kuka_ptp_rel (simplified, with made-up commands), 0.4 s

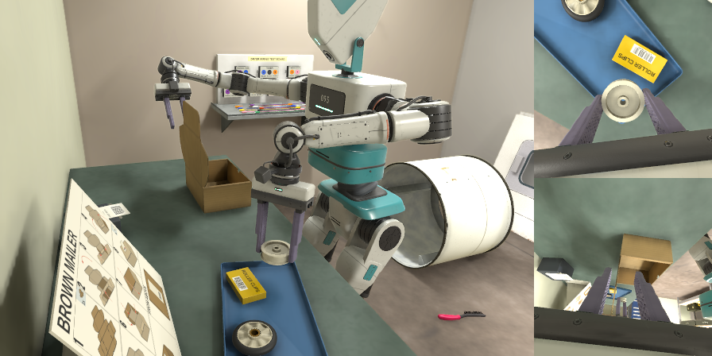R joints 87 50 -68 51 -59 100 -79, 558 -311 199, 2 71 -71, -100 2 0, 41. L joints 112 58 -118 85 97 -79 62, 522 411 79, 9 7 -99, 62 -79 0, 69. Torso joints 349. Base. Camera 883 1075 554, -41 -83 -37, -90 43 4

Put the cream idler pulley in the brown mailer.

R: PTP_REL {A1 0.02, A2 0.08, A3 0.02, A4 0.10, A5 0.03, A6 0.01, A7 0.04}
L: PTP_REL {A1 3.47, A2 -0.54, A3 -0.90, A4 -0.50, A5 1.77, A6 -2.29, A7 -0.61}
L: GRIP(62.9)
